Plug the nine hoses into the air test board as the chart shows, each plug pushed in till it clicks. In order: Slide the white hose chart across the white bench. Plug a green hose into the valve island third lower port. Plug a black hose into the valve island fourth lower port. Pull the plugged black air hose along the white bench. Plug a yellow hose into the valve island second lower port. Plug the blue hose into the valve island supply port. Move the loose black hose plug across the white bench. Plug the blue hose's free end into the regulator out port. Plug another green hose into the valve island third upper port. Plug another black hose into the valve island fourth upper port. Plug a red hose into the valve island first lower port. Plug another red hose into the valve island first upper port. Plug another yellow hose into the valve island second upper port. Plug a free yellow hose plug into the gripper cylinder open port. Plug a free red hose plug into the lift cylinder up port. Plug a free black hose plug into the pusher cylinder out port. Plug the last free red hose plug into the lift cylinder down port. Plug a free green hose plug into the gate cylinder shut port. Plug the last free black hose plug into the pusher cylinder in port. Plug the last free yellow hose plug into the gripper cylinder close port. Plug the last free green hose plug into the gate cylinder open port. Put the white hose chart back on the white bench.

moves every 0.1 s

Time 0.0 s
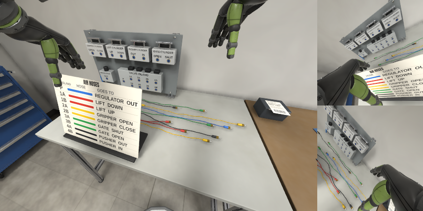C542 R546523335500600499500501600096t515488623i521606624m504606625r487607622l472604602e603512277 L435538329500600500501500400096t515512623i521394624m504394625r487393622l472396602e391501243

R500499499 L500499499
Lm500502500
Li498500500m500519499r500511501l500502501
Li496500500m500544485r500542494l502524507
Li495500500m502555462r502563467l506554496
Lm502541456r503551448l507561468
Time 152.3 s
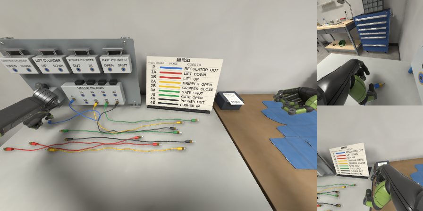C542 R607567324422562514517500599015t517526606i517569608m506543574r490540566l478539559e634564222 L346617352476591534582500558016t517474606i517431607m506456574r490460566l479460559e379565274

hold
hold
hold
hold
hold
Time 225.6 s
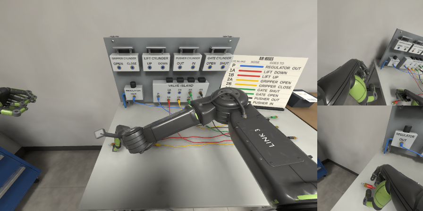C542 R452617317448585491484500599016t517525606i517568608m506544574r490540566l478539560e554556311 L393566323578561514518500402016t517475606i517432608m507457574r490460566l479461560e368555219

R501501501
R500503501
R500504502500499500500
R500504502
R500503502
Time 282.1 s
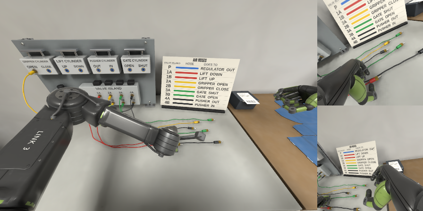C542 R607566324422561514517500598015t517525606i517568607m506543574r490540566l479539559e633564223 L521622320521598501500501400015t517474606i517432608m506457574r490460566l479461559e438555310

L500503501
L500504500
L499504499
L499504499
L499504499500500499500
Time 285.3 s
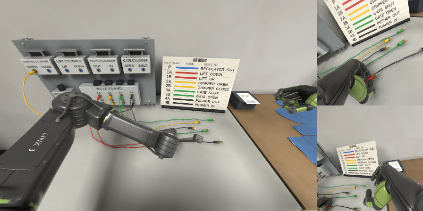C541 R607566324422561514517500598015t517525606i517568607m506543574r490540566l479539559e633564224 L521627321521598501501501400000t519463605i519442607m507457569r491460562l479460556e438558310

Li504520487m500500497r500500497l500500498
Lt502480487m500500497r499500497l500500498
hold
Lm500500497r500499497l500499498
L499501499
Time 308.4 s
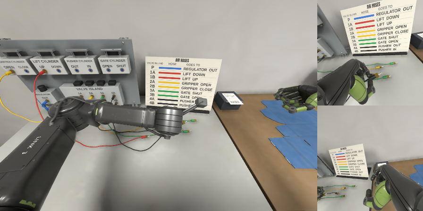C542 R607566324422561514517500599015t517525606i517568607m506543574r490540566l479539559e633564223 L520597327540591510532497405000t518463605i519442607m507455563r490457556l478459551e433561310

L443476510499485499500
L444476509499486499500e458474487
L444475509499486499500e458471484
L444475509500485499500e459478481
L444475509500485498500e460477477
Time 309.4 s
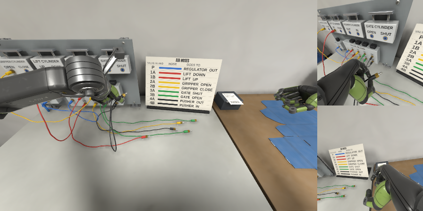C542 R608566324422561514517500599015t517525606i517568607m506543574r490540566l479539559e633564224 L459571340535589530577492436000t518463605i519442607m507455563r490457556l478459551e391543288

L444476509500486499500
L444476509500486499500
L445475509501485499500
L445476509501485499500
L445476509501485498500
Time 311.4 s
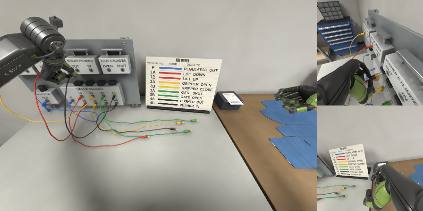C542 R608566324422561514517500598015t517525606i517568607m506543574r490540566l479539559e634564223 L407559363512586550599486501000t518463605i519442607m507455563r490457556l478459551e385543281

L503506506
L502503506
L500500506
L499499506
L499499506
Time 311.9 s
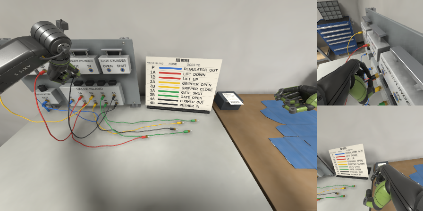C542 R608566324422561514517500598015t517525606i517568607m506543574r490540566l479539559e633564223 L408561366512586550599486501000t518463605i519442607m507455563r490457556l478459551e387543283

L498498504
L498497502
L498493501
L497490501
L498492502
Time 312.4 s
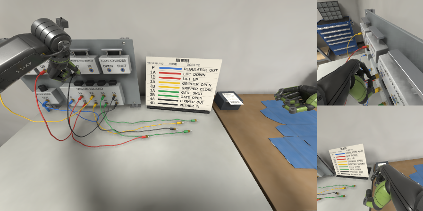C541 R608566325422561514517500598015t517525606i517568607m506543574r490540566l479539559e634564224 L407559368512586550599486501000t517463605i519442607m507455563r490457556l478459551e388542285

L499495503
hold
hold
hold
hold
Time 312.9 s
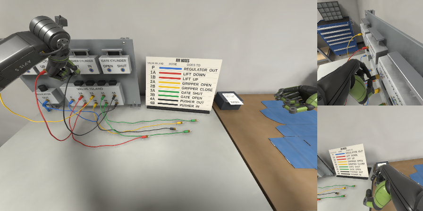C541 R608566325422561514517500598015t517525606i517568607m506543574r490540566l479539559e634564224 L407559368511586550599486501000t516463606i519442607m507455563r490457556l478459551e388542285

hold
L501497502t505481489i505521482
L501497505
L502497508
L502498509
L502498510
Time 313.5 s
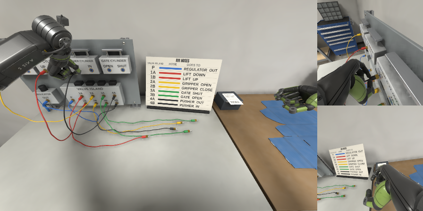C541 R608566325422561514517500598015t517525606i517568607m506543574r490540566l479539559e634564224 L407558370511586550599486502000t516463606i518442607m507455563r490457556l478459551e390542286

L503498511
L503499513
L503499512t505479486i504520486
hold
hold
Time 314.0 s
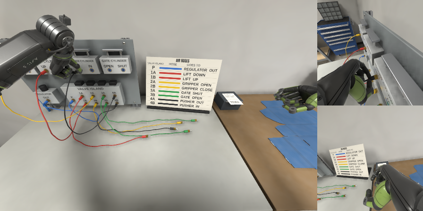C541 R608566325422561514517500598015t517525606i517568607m506543574r490540566l479539559e634564224 L407558372511586550599486502000t514462605i518441608m507455563r490457556l478459551e392541288

hold
hold
L502499504
L501499501
L500499499
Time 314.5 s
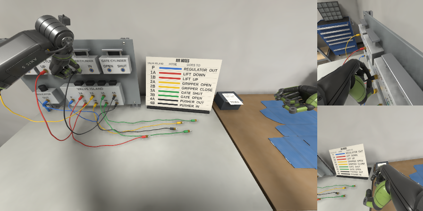C541 R608566325422561514517500598015t517525606i517568607m506543574r490540566l479539559e634564224 L407558372511586550599486502000t514462605i519441608m507455563r490457556l478459551e391541287

L499499497
L500499497
L500499497
hold
hold
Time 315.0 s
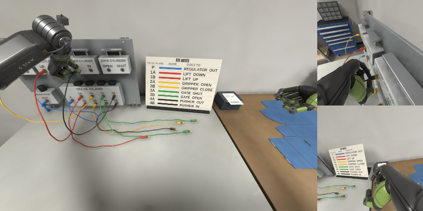C542 R608566324422561514517500598015t517525606i517568607m506543574r490540566l479539559e634564223 L407558371512586550599486501000t515462605i519441608m507455563r490457556l478459551e390541286

hold
hold
hold
Lt502490494i501511493
Lt499500500i500501500
Lt500502500i500498500
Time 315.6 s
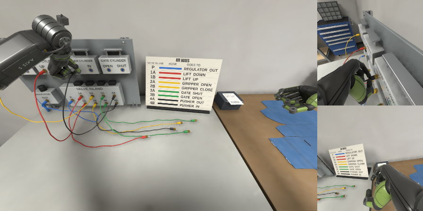C542 R608566324422561514517500598015t517525606i517568607m506543574r490540566l479539559e634564223 L407558370512586550599486501000t515462605i518441608m507455563r490457556l478459551e390541286

Lt500504501i500496500
Lt501510501i500491499m500501503r500501502l500501501
Lt501511502i499491499m500501507r500502504l500501504
Lt501508502i499495500m500502507r500501503l500501503
Lt501503500i499499500m500500506r500501506l501501505
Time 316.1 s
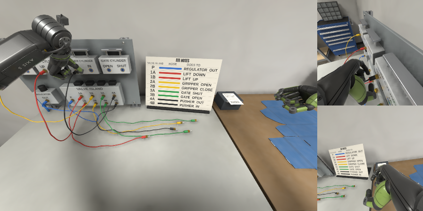C542 R608566324422561514517500598015t517525606i517568607m506543574r490540566l479539559e633564223 L407558370512586550599486501015t516474607i518431608m507456569r490459559l478460554e389541286

L499497499t501500499m500500505
L498494497r500501505l500500503
L498489492500501500500r500500502l500500502
L497483484500503500500r500500502
L501478475500507500500e489490484
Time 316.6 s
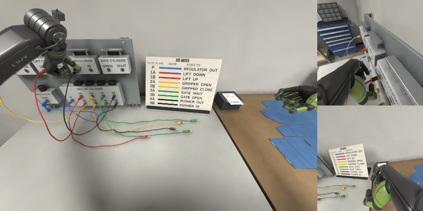C542 R608566324422561514517500599015t517525606i517568607m506543574r490540566l479539559e633564223 L407554367513586550599486499015t517474606i517432608m507456574r490459565l478460558e388540284

L508476467499511501500l501500501e486482476
L519479465499513502500e489478476
L533485468499514502500e495477481
L545491473498515502500e502477489
L553494478498516502500e508480498
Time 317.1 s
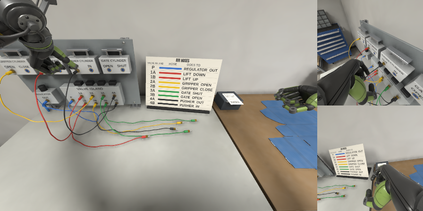C541 R608566325422561514517500599015t517525606i517568607m506543574r490540566l479539559e634564224 L421545351521587545596489475015t517474606i517432608m507456574r490459566l479460559e384529274

L556496480498516501500e512479502
L556498480498515501500e515480506
L554501480499515502500e516485510
L551506481499515502500e516490512
L546514484499516501500
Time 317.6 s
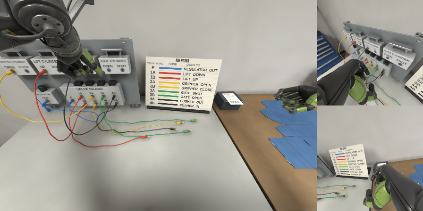C541 R608566325422561514517500598015t517525606i517568607m506543574r490540566l479539559e633564224 L451545339529589535586492449015t517474606i517432608m507456574r490459566l479460559e392520277

L538527487499516501500
L529540490500515502500
L522549492500515502500
L520555493500515502500
L519556493500515502500
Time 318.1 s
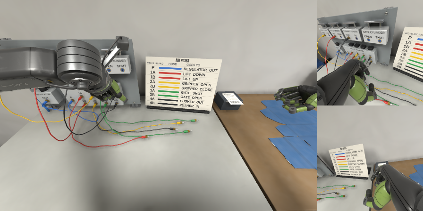C541 R608566325422561514517500598015t517525606i517568607m506543574r490540566l479539559e633564224 L468568333534591525568495427015t517474606i517432608m507456574r490459566l479460559e394527285

L519556493500516501500
L519556493500516501500
L518555493501515502500
L517553494501515502500
L514549495501515502500
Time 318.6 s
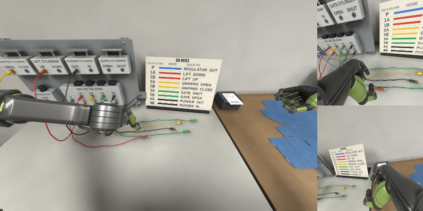C542 R608566324422561514517500598015t517525606i517568607m506543574r490540566l479539559e633564224 L479599329537592515544498410015t517474606i517432608m507456574r490459566l479460559e396543293

L510544496501514502500
L505537498501513501500e497520501
L501529500501512501500e495513498
L498518500501508501500
L498507500
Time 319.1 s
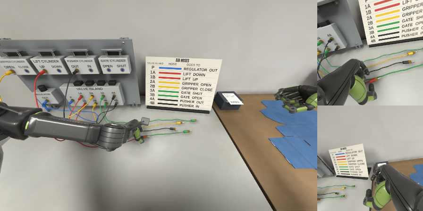C542 R608566325422561514517500598015t517525606i517568607m506543574r490540566l479539559e633564224 L482618328537593508522500402015t517474606i517432608m507456574r490459566l479460559e396553293

L499501499
hold
hold
L499500500500501500500
L499502502
L499503503500501500500
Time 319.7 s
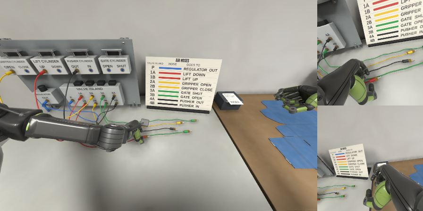C541 R608566325422561514517500598015t517525606i517568607m506543574r490540566l479539559e633564224 L482619328537593508521500402015t517474606i517432608m507456574r490459566l479460559e395553293

L499504502500502500500
L499504502
L500503502501502499500
L500503502
L499504502500501500500
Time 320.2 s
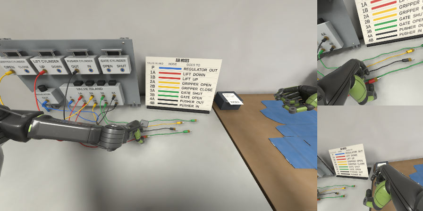C542 R608566324422561514517500598015t517525606i517568607m506543574r490540566l479539559e633564224 L482621330537593507518500402015t517474606i517432608m507456574r490459566l479460559e395555293

L499504502500501500500
L499504501500501500500
L499504499
L499504499
L499504499
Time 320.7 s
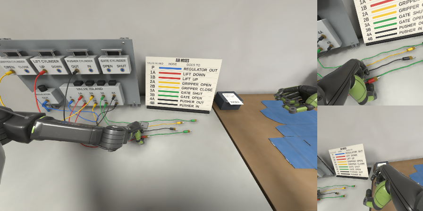C542 R608566324422561514517500598015t517525606i517568607m506543574r490540566l479539559e633564223 L482624330537593506516500401015t517474606i517432608m507456574r490459566l479460559e395556293

L499504499
L500505499
L500505500
L499504500
L499504499
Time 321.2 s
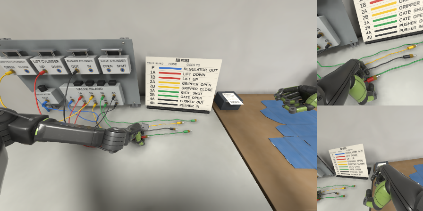C542 R608566324422561514517500598015t517525606i517568607m506543574r490540566l479539559e633564223 L482627331537593506516500401015t517474606i517432608m507456574r490459566l479460559e396558294

L499504499
L499499499
Lt500501501
hold
hold
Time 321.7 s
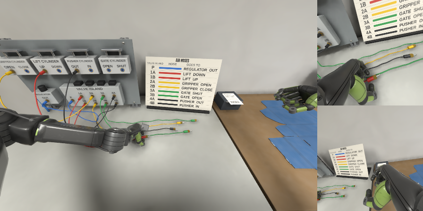C542 R608566324422561514517500598015t517525606i517568607m506543574r490540566l479539559e633564224 L482627330537593506516500401015t517474606i517432608m507456574r490459566l479460559e396558294

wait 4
Lt500499500i500501500
Lt501495500i501505500
hold
Lt500496500i500505500
Li500505500
Lt500499500i501505500
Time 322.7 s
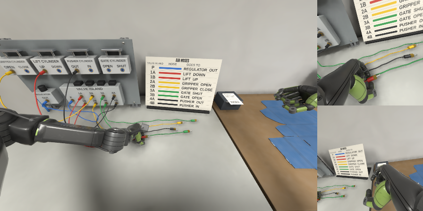C542 R608566324422561514517500598015t517525606i517568607m506543574r490540566l479539559e633564223 L482627330537593506516500401007t517469606i518438608m507456574r490459566l479460559e396558294

Lt500498500i501505500
Lt500497500i500505500
Lt500496500i500505500
Lt500501500i500505500
Li501504499
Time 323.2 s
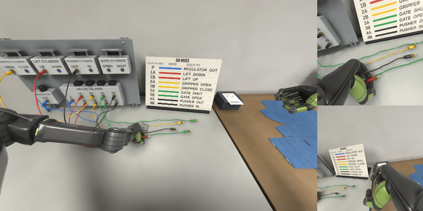C542 R608566324422561514517500598015t517525606i517568607m506543574r490540566l479539559e633564224 L482627331537593506516500401003t517468607i518443609m507456574r490459566l479460559e396558294

Lt501491495i502510494m499500499r500500499l500500499
Lt502480490i504517488m500500497r500500497l500500497
L499500499t503475485i505521483
Lt503477487m500500497r500500497
Li505522483m500500497r500500497l501499498
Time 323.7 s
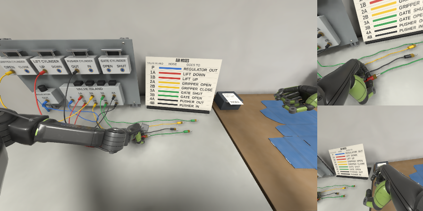C541 R608566325422561514517500598015t517525606i517568607m506543574r490540566l479539559e633564224 L482627330537593506516500401000t518464605i518444609m507456570r490460563l479460556e396558294

Lm500500497l501499498
L499499500m500500497r500500497l501499498
L499496500m500500497l500500498
L499488499500499500500t502478486i505523482m500500497r500499497l500500498
L499477499500497500500
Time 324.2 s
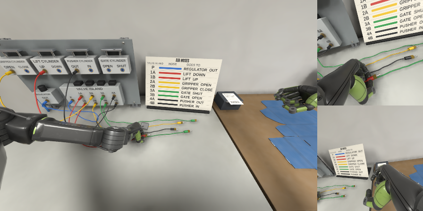C542 R608566324422561514517500598015t517525606i517568607m506543574r490540566l479539559e633564223 L482624330537593507518500402000t518464606i519444609m507456566r490459559l479459553e395557293

L497466495496494499500m500500497r500499498l500499498
L494458489490492499500
L488457478485490500500m500499498r500499498
L482461466484489500500
L477466459484489501500e486473480
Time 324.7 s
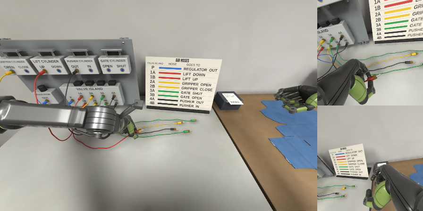C542 R608566324422561514517500599015t517525606i517568607m506543574r490540566l479539559e633564223 L476603319537593493535479409000t518464606i519444609m507455563r490458556l478458551e392544289

L473469457484489502500e485476477
L467474463483489503500e480484473
L458479472483489503500e476494467
L449484483486489504500e473502462
L442488492491489504500e472510457
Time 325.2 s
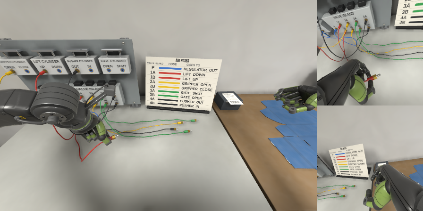C541 R608566325422561514517500599015t517525606i517568607m506543574r490540566l479539559e633564224 L454591304535591477554460426000t518464606i519444608m507455563r490458556l478458551e380537272

L438490496496489505500e474515455
L437490497499490505500e479518455
L437490498500490506500e482519456
L437491498500489506500
L438490499500489506500
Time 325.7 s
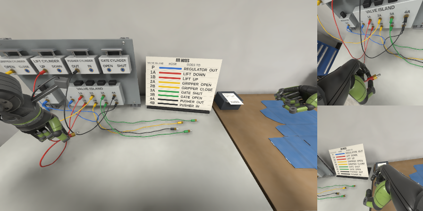C541 R608566325422561514517500598015t517525606i517568607m506543574r490540566l479539559e634564224 L421586303531593482571464440000t518464606i519444608m507455563r490458556l478458551e368547248

L439488500501489506500
L447483505503489506500
L457474512507489506500
L469464521510489506500
L480456528512488505500
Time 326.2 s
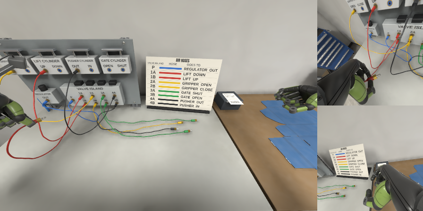C541 R608566325422561514517500598015t517525606i517568607m506543574r490540566l479539559e634564224 L398572311525597499585478452000t518464606i519444608m507455563r490458556l478458551e367551241

L486452532512488505500
L488451534512489505500e507475523
L489453535513489504500e509474522
L488458536513488503500e510476521
L487471539513488502500
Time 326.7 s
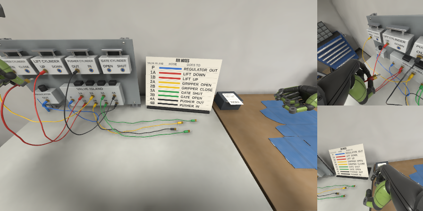C541 R608566325422561514517500598015t517525606i517568607m506543574r490540566l479539559e634564224 L391547331516595526595493469000t518464606i519444608m507455563r490458556l478458551e371538253

L487486543513488502500
L487502545513488502500
L489514543513488502500
L492521537511488501500
L496522531507489500500
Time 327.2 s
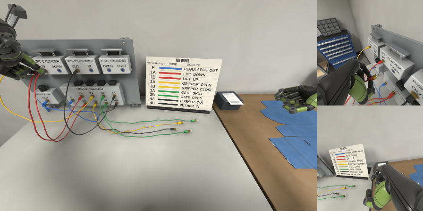C542 R608566324422561514517500598015t517525606i517568607m506543574r490540566l479539559e634564223 L386551354505588548599500490000t518464606i519444608m507455563r490458556l478458551e376536263

L499520524503490500500
L500517519502491500500
L499512512501494500500
L499505504
hold
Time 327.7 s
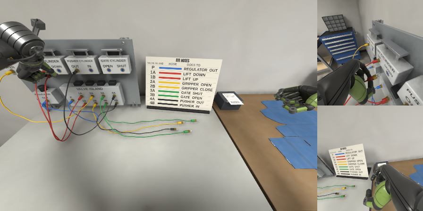C542 R608566324422561514517500598015t517525606i517568607m506543574r490540566l479539559e634564223 L385558362500587550600500501000t518464606i519444608m507455563r490458556l478458551e379537271

hold
hold
hold
hold
hold
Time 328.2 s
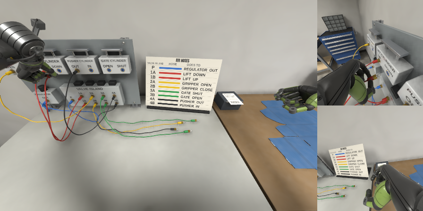C542 R608566324422561514517500598015t517525606i517568607m506543574r490540566l479539559e634564223 L385558362500587550600500501000t518464606i519444608m507455563r490458556l478458551e379537271

L499502503
L499506507
L499508509
L499507509
L499504509501499500500
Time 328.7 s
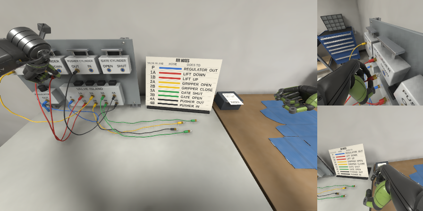C542 R608566324422561514517500598015t517525606i517568607m506543574r490540566l479539559e634564223 L385561366500587550600500501000t518464606i519444608m507455563r490458556l478458551e381537273

L499501508
L499499506
L499498505
L499498504
L500497502
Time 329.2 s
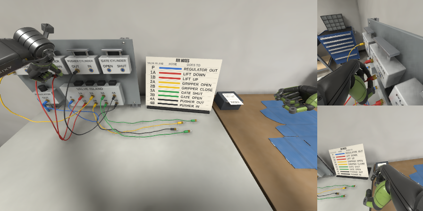C541 R608566325422561514517500598015t517525606i517568607m506543574r490540566l479539559e634564224 L385561369499587550600500502000t517464606i519444608m507455563r490458556l478458551e383537276

L501495502
L501492502
L501493503
L501495503
L501496503
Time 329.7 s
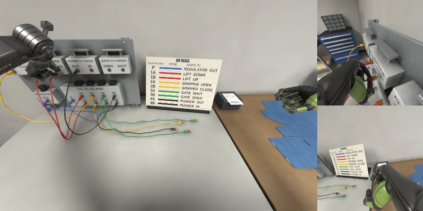C541 R608566325422561514517500598015t517525606i517568607m506543574r490540566l479539559e634564224 L385559370499587550600500502000t516464606i519444608m507455563r490458556l478458551e384536277

hold
Lt505478484i505522483r499499499
hold
L502497503
L503497505
